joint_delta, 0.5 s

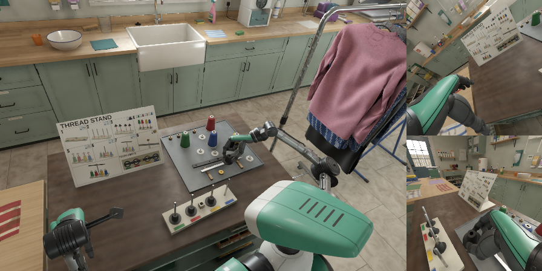R joints 93 63 -52 109 112 -63 28, 510 -112 175, -21 59 -78, 87 47 12, 14, tips 15 26 124, 15 64 125, 6 45 62, -10 43 56, -22 42 51. L joints 111 79 -33 87 82 -115 3, 416 502 294, 0 0 -100, -100 0 0, 96, tips 15 12 123, 21 -106 124, 4 -106 125, -13 -107 122, -28 -104 102. Torso joints 143. Base. Camera 16 449 975, 57 -46 -68, -57 -82 8

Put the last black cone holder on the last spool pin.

R515459506515564462460486t500509498i501491498m500500500r500500500l501499500 L497502500502502502501500 T501 B500500500
